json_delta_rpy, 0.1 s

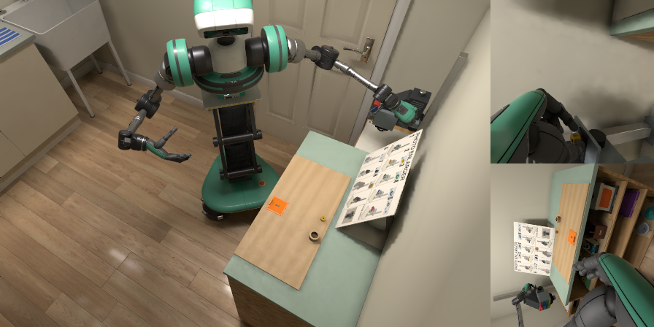R 346 -250 1103, -22 96 16, 71 27 -65, 96, tips 15 -12 123, 21 106 124, 4 106 125, -13 107 122, -28 104 102. L 321 775 956, -25 59 -77, -91 -41 -2, 7, tips 15 -29 125, 16 -59 124, 6 -44 74, -10 -40 66, -22 -39 59. Base. Camera 1199 -112 2064, -59 8 -81, 19 98 -4

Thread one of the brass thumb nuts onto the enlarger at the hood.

{"left": {"position": {"x": 1.1, "y": 6.1, "z": 0.3}, "grip": 0.09}}
